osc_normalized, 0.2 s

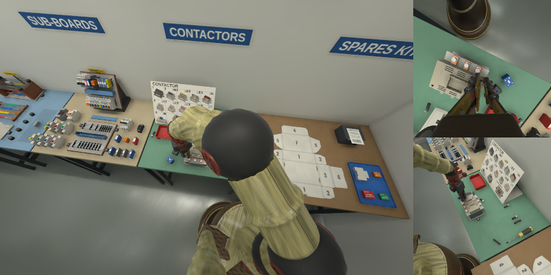R 270 471 131, 0 0 -100, -71 70 0, 8. Camera 33 226 933, 43 20 -88, 43 -90 0

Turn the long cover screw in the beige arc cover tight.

[-0.006, 0.012, 0.000, -0.010, -0.002, -0.621, 0.90]
